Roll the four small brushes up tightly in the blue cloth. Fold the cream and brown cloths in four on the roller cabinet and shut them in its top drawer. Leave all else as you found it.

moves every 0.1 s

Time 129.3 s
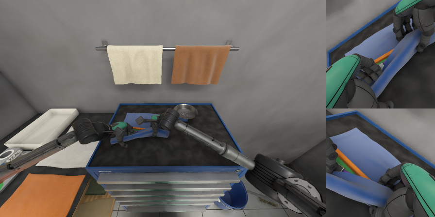C538 R488615347480598501483495598034t516522624i521571625m504571625r488565621l472567610e575586281 L456614332521598502483505402051t515486624i521420626m504421625r488420622l472418609e381570248 E500536

L500503499499500500500i500502500
hold
Lr500500499
Li500503499
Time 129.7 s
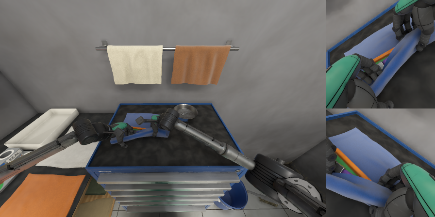C538 R488615347480598501483495598034t516522624i521571625m504571625r488565621l472567610e575586281 L456614332521598501483505402051t515486624i521420626m504421625r488421622l472418609e381570248 E500536

hold
hold
Lr500499501
hold
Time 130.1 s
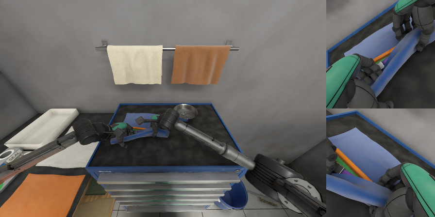C538 R488615347480598501483495598034t516522624i521571625m504571625r488565621l472567610e575586281 L456614332521598501483505402050t515486624i521420625m504421625r488421621l472418609e381570248 E500536

L500500500t500504500i501498500m500495500r500495501l500496500
R500499500499500500500 L500498500499501500500t500505500i501497500r500493500l501497500
R500498501 L500496501498501500500i501496500r500492500l500497500
R500498501498500500500 L500495502498500500500r500494500l500498500
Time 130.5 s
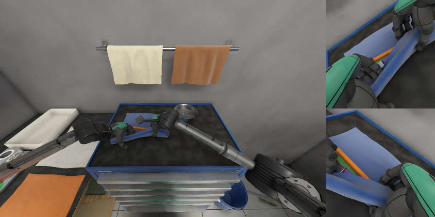C538 R488615347480598500483496598034t516522624i521571625m504571625r488565621l472567610e575586281 L456613332520598500482504402058t515490624i522417625m504416625r488415622l473415609e381570248 E500536

R500498501 L500494502498500500500i500498501r500496500
R500497501498500500500 L500494501498500500500
R500497501498500500500 L499494501498500500500i499500500r500499500
R501497501498500500500 L498495501498499501500r500502500
